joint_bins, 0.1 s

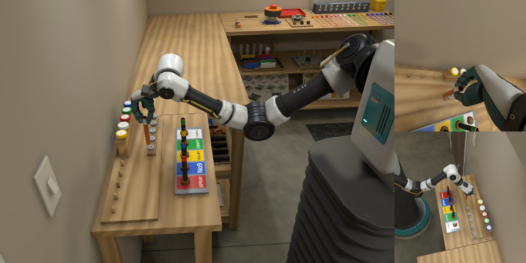R joints 38 19 86 -3 -92 30, 576 -420 194, 1 0 -100, 78 -62 1, 8, tips 15 35 124, 23 58 125, 6 58 125, -10 41 57, -22 41 52. Torso joints 409. Base. Camera 544 519 784, -12 -81 -57, -99 17 -3

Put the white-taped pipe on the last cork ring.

118 141 138 139 126 136 0 128 128 128 128 128 128 128 128 128 128 129 127 127 129 127 128 128 128 128
